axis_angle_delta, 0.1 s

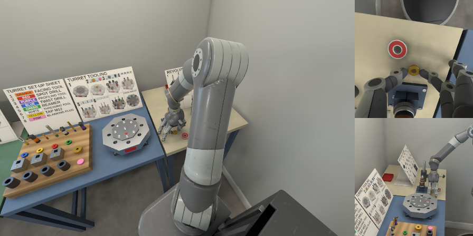R 462 -221 881, 0 0 -100, 17 99 0, 29, tips 0 -28 176, 30 94 176, 0 25 178, -30 96 176. Base. Head -37 46. Camera 4 108 1585, 55 -42 -73, -61 -80 0

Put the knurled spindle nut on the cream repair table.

position: 0.8 -0.2 2.9; rotation: 0.00 0.00 -1.00 1.0; gripper: 3.4; thumb: 0.0 -0.2 0.0; index: 0.0 1.3 -0.6; middle: 0.0 0.2 0.0; ring: 0.0 1.2 -0.6
